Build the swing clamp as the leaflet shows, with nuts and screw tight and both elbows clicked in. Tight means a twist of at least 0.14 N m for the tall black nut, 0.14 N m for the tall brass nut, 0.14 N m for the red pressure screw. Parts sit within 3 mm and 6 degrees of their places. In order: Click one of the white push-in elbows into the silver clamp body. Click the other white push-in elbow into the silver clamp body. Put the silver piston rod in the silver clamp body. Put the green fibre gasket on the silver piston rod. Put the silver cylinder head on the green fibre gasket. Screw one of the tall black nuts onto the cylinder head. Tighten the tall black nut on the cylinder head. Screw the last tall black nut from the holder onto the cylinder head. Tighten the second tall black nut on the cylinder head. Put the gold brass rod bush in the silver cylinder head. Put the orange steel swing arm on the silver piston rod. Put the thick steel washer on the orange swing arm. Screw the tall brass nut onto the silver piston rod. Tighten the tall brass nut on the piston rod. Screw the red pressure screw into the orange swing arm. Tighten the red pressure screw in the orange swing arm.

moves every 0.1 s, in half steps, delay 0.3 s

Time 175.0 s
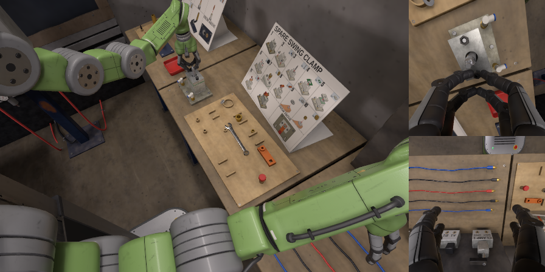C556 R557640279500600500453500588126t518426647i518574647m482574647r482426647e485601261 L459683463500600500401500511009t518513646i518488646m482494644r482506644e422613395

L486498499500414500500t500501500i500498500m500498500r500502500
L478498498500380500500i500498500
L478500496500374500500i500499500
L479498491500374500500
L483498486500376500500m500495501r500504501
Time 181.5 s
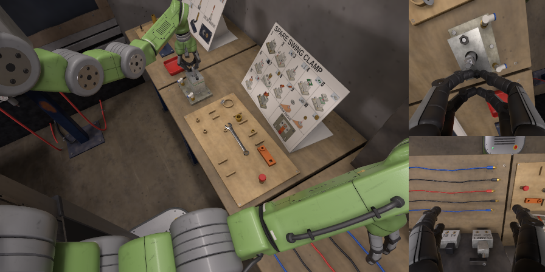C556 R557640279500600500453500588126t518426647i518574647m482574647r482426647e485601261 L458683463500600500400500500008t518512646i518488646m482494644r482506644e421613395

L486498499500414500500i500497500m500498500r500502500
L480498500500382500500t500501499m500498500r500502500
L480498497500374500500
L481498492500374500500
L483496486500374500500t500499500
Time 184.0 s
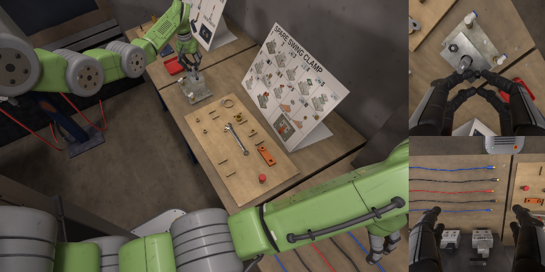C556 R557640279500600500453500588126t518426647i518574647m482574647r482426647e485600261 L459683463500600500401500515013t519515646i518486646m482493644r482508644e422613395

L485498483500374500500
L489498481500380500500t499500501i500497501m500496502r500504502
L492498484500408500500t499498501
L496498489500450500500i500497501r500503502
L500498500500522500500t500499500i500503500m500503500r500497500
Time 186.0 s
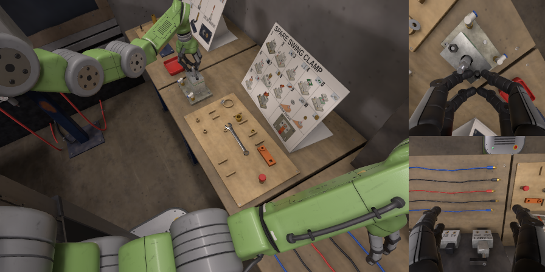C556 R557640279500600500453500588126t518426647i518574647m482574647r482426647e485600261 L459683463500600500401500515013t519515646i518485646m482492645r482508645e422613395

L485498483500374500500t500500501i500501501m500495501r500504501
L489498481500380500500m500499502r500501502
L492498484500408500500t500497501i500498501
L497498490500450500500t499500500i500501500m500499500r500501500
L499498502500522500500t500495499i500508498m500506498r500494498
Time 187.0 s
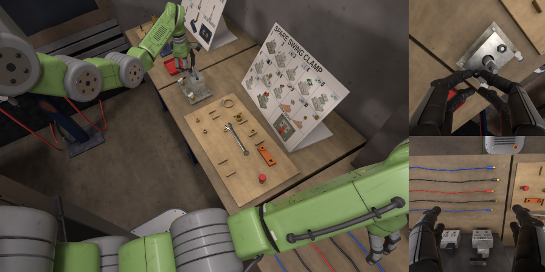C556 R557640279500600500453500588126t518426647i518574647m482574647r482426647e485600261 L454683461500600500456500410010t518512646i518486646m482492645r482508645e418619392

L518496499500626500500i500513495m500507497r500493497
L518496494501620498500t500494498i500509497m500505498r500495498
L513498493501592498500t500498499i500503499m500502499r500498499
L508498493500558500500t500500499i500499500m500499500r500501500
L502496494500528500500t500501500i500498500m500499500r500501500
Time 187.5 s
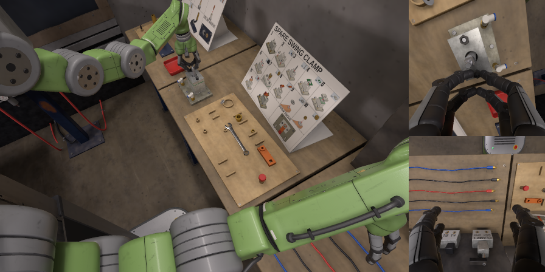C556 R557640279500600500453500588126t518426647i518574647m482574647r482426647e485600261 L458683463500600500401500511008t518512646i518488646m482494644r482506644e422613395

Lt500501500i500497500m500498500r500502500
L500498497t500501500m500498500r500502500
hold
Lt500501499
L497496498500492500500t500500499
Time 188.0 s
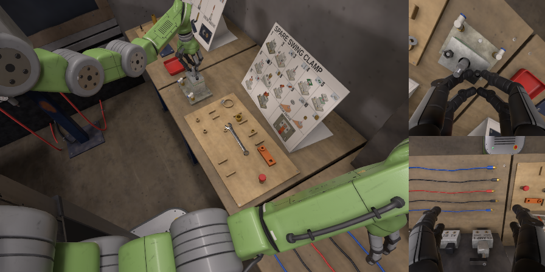C556 R557640279500600500453500588126t518426647i518574647m482574647r482426647e485601261 L460683463500600500411500546013t518514646i518486646m482492644r482508644e422612395

L490498500500450500500
L484498500500406500500
L480498500500380500500
L478498496500374500500
L479498491500374500500
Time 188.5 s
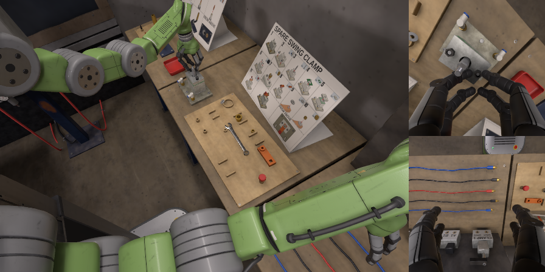C556 R557640279500600500453500588126t518426647i518574647m482574647r482426647e485600261 L460683463500600500406500534015t518516646i518484646m482491644r482509645e422612395

L483498486500374500500t500500501m500497501r500503501
L485498483500374500500m500496501r500504501
L489498481500380500500i500502500m500498502r500502502
L492498484500408500500i500501500m500498501r500501501
L497498490500450500500t500496499i500506498m500505499r500495499
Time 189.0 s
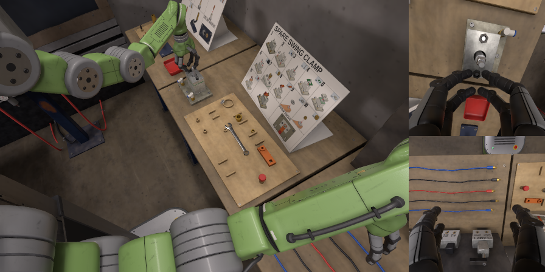C556 R557640279500600500453500588126t518426647i518574647m482574647r482426647e485600261 L455683462500600500434500425015t518516646i518484646m482489645r482510645e419618392

L499498502500522500500t500493497i500512495m500510496r500490496
L503498510500586500500t500491496i500515493m500513494r500487494
L507498513500620500500i500514494
L511496511500626500500t500492498i500514495m500508497r500492497
L514496508500626500500t500492497m500508497r500492497
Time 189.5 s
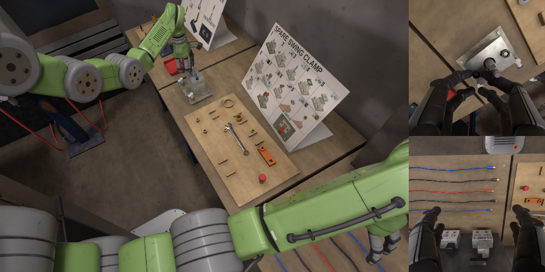C556 R557640279500600500453500588126t518426647i518574647m482574647r482426647e485600261 L454683460500600500474500403011t518513646i518485646m482492645r482508645e418620391

L516496505501626498500
L517496501501626498500
L517496498503620500500t500494497i500509496m500506497r500494497
L514496495502592501500t500498499i500503499m500502499r500498499
L507496495500550500500t500499500i500499500m500499500r500501500
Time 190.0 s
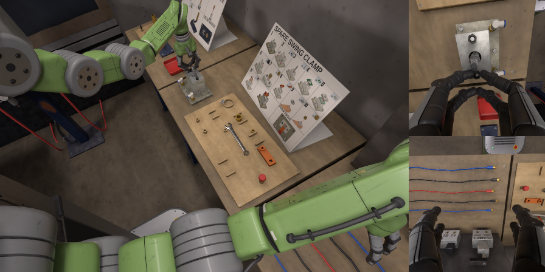C556 R557640279500600500453500588126t518426647i518574647m482574647r482426647e485600261 L457683463500600499403500478008t519512646i518488645m482494644r482506644e421614395

L496496499500478500500t500501500i500498500m500499500r500501500
L486498502500414500500i500497500m500498500r500502500
L480498500500382500500t500501499
L479498494500374500500
L480498490500374500500i500501500m500499500r500501500
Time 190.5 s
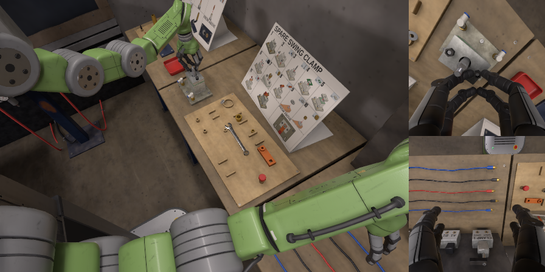C556 R557640279500600500453500588126t518426647i518574647m482574647r482426647e485600261 L459683463500600500406500534012t519515646i518487646m482492644r482507644e422612395

L483498486500374500500t500500501i500500501m500495501r500505501
L484498485500376500500t500500501i500499501m500494502r500506502
L486500482500380500500i500501501m500498502r500502502
L492498484500408500500i500501500m500498501r500502501
L496498489500450500500t500497499i500506498m500504499r500496499
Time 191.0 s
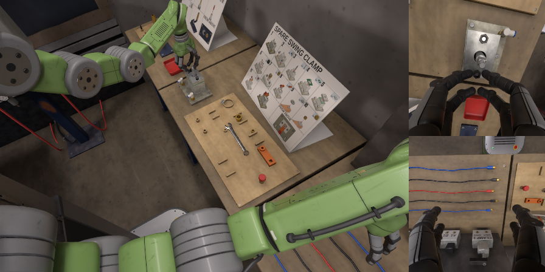C556 R557640279500600500453500588126t518426647i518574647m482574647r482426647e485600261 L455683462500600500426500433014t519516646i518485646m482490644r482510644e419616393

L500498500500522500500t500493497i500511495m500509496r500491496
L504498511500586500500t500491496i500515493m500513494r500487494
L507498513500618500500m500510496
L513496510500626500500t500493498i500514495
L515496507501628498500
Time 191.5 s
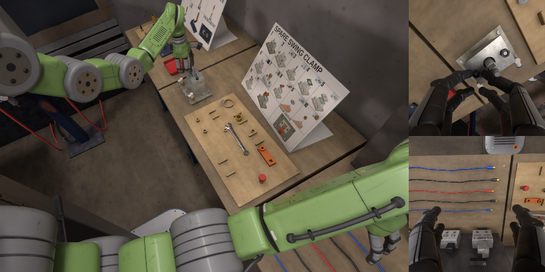C556 R557640279500600500453500588126t518426647i518574647m482574647r482426647e485600261 L454683460500600500466500406010t519512645i518486646m482492644r482508644e418618392

L518496504501628498500
L518496499500626500500
L518496494500620500500t500495498i500510496m500505498r500495498
L513498493500592500500t500498499i500503499m500502499r500498499
L506496492501550498500t500500499i500499500m500499500r500501500
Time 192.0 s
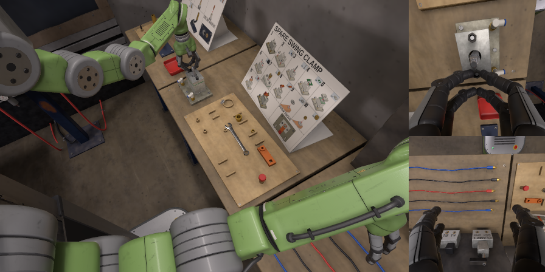C556 R557640279500600500453500588126t518426647i518574647m482574647r482426647e485600261 L457683463500600500403500478008t519512645i518487646m482494643r482506643e421614395

L495496496501478498500t500501500i500498500r500501500
L486498499500414500500i500498500m500498500r500501500
L480498500500382500500m500499500r500501500
L478498496500374500500
L479498491500374500500t500499499
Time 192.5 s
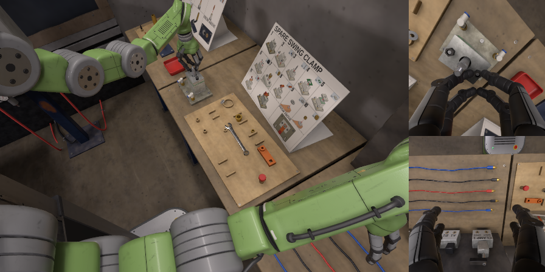C556 R557640279500600500453500588126t518426647i518574647m482574647r482426647e485600261 L460683463500600500406500534012t519514646i518487646m482493644r482507643e422613395

L483498486500374500500
L485498483500374500500
L488498483500380500500t500500501i500502500m500496503r500504503
L492498484500408500500t500498501i500499500r500503503
L497498490500450500500t500500501i500500501m500495502r500505502
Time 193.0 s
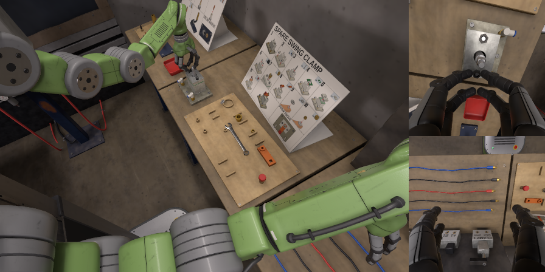C556 R557640279500600500453500588126t518426647i518574647m482574647r482426647e485600261 L455683462500600500426500433013t519514645i518485646m482492644r482508643e419617393

L500498500500522500500t500499499i500506498m500503499r500497499
L504498511500586500500t500496498i500512496m500509496r500491496
L507498513500620500500i500512495m500510496
L511498511500626500500t500495498i500511496m500508497r500492497
L514496508500626500500t500494497i500511495m500507497r500493497
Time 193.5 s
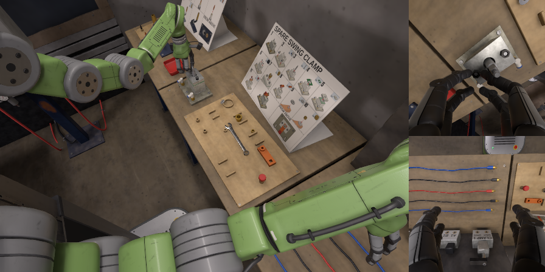C556 R557640279500600500453500588126t518426647i518574647m482574647r482426647e485600261 L454683460500600500474500403013t519513646i518484647m482488646r482512646e418620391

L516496505500626500500t500493497i500512495m500507497
L518496499501626498500t500492497i500513495m500509496r500491496
L517496495501620498500t500494498i500509497m500506498r500494498
L512496494500592500500t500498499i500503499m500502499r500498499
L507496495500550500500t500500499i500499500m500499500r500501500
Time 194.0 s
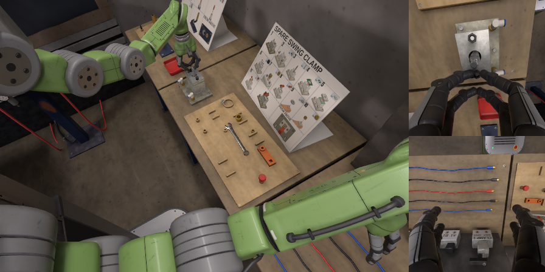C556 R557640279500600500453500588126t518426647i518574647m482574647r482426647e485601261 L457683463500600499403500478009t519512645i518488645m482494644r482506644e421614395

L497496498500478500500t500501500i500498500m500498500r500501500
L486496499501414498500i500498500r500501500
L480498500500380500500
L478498496500374500500t500499499
L481496492500376500500
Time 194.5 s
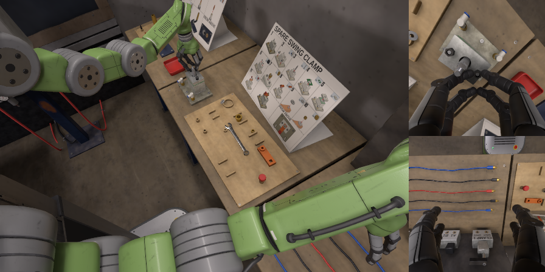C556 R557640279500600500453500588126t518426647i518574647m482574647r482426647e485600261 L460683463500600500406500534012t519515646i518487646m482493644r482507644e422612395

L481498485500374500500i500501500
L485498483500374500500t500499500
L489498481500380500500t499501502i500501501m500496503r500504503
L492500484500408500500t499499502i500499501
L495500491500450500500t500502501i500501500m500497502r500503502
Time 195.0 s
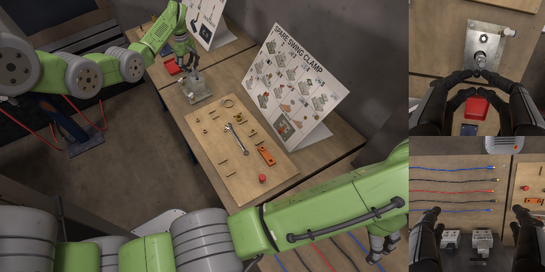C556 R557640279500600500453500588126t518426647i518574647m482574647r482426647e485600261 L455683462500600500434500425013t519514645i518485646m482492644r482508644e419618392

L499500502500522500500t500497499i500507498m500505498r500495498
L503498510500586500500t500494497i500512495m500510495r500489495
L509498512500620500500t500492496i500514494m500512494r500487494
L513498510500626500500r500491496
L514496508500626500500t500492497i500514495m500510496r500490496
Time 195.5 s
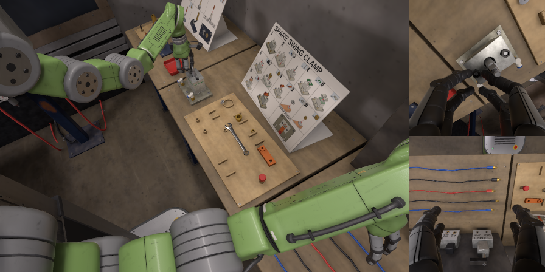C556 R557640279500600500453500588126t518426647i518574647m482574647r482426647e485600261 L454683460500600500474500403014t519514646i518485647m482489646r482510646e418620391

L516494505500626500500
L517496501501626498500
L518496496501620498500t500493498i500510497m500508497r500493497
L514496495502592501500t500497499i500503499m500503499r500497499
L508496493502558501500t500500499i500499500m500499500r500501500
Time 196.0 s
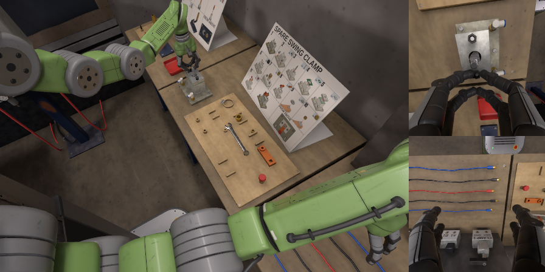C556 R557640279500600500453500588126t518426647i518574647m482574647r482426647e485600261 L457683463500600499403500478009t519512646i518488646m482494644r482505644e421614395

L504498495500528500500t500500499i500498500m500499500r500501500
Lt500501499i500497499m500498499r500502499
hold
Li500499500r500501500
L497496498501492498500m500499500
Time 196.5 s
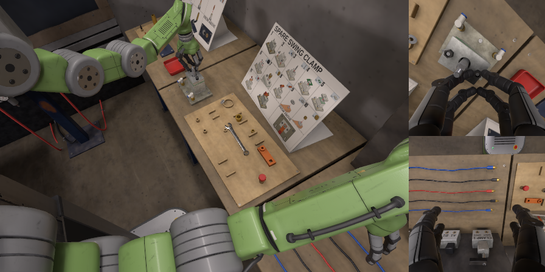C556 R557640279500600500453500588126t518426647i518574647m482574647r482426647e485600261 L460683463500600500411500546012t519515646i518487646m482492645r482507645e423612395

L490496500501450498500
L484498500500404500500
L480498500500380500500
L478498496500376500500
L479498491500374500500
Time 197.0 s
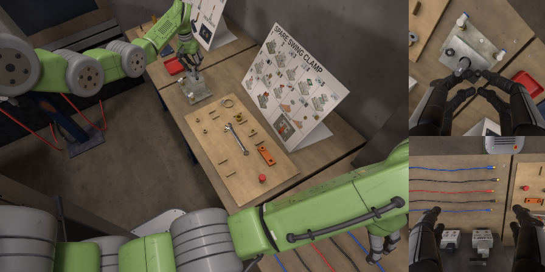C556 R557640279500600500453500588126t518426647i518574647m482574647r482426647e485600261 L460683463500600500406500534014t519516645i518485646m482491644r482508645e422613395

L483498486500374500500m500497501r500502500
L485498483500374500500t500499500r500503500
L488498480500380500500t499500502i500501501m500498503r500503502
L492498484500408500500t499498502i500499501m500499502
L495498491500450500500t500497501
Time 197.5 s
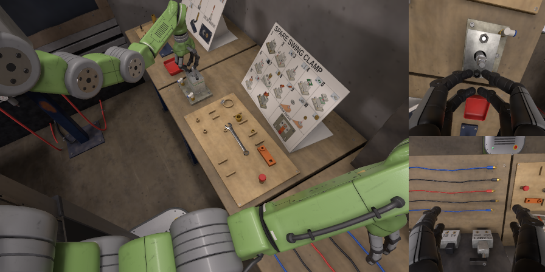C556 R557640279500600500453500588126t518426647i518574647m482574647r482426647e485600261 L455683462500600500426500433014t519515645i518485646m482490644r482509645e419617393

L499498502500522500500t500498499i500506498m500503499r500497499
L504498511500586500500t500498500i500505500m500501500r500500499
L509498515500620500500t500499500i500506499m500499500r500501500
L511498511500626500500i500503499m500501500r500500501
L515498507500626500500t500495497i500506497m500506497r500494498
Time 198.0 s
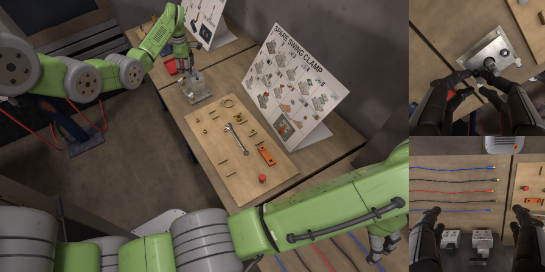C556 R557640279500600500453500588126t518426647i518574647m482574647r482426647e485600261 L454683460500600500466500406012t518513647i518484647m482489646r482511646e418619392

L518498504500626500500m500506498
L517498501500626500500t500496498i500505498r500496498
L517496498501620498500t500497499i500503499m500501500r500499500
L512496494501592498500t500499500i500501500m500499500r500500501
L507496495500550500500t499500500i500499500r500501500
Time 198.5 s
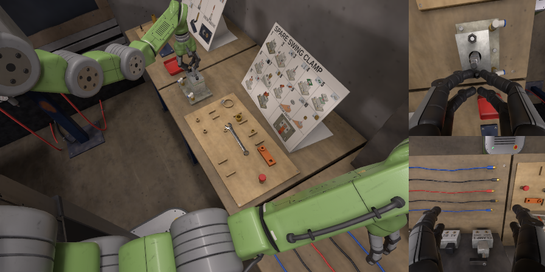C556 R557640279500600500453500588126t518426647i518574647m482574647r482426647e485601261 L457683463500600500402500478010t518512646i518487646m482493645r482507645e421614395

L497498498500478500500t500501500i500498500m500498500r500502500
L487498500500414500500t500501500i500497500m500497500r500503500
L480498500500380500500t500502499i500497500m500496500r500504500
L478498496500374500500i500499500m500497500
L479498491500374500500
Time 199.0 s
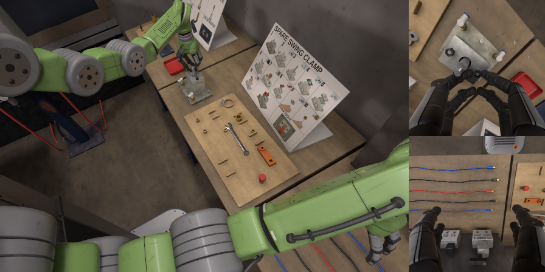C556 R557640279500600500453500588126t518426647i518574647m482574647r482426647e485600261 L459683463500600500403500525013t518515647i518486646m482492645r482509645e422613395

L481498485500374500500m500497500r500503500
L485498483500374500500m500496501r500504501
L489498481500380500500t500499501i500502501m500499502r500500502
L492498484500408500500t500497500i500504500m500502501r500498501
L497498490500450500500t500496501i500501500m500503501
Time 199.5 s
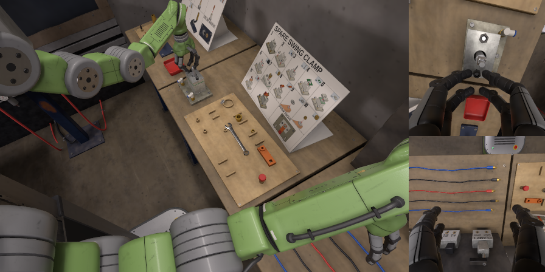C556 R557640279500600500453500588126t518426647i518574647m482574647r482426647e485600261 L455683462500600500426500433016t518516646i518484646m482488645r482512645e419617393

L499498502500522500500t500499499i500504498m500502499r500497498
L503498510500586500500t500497498i500509496m500506497r500493497
L507498513500620500500t500494496i500513494m500510495r500490495
L511498511500626500500t500493497i500515494m500511495r500489495
L514496508502626501500
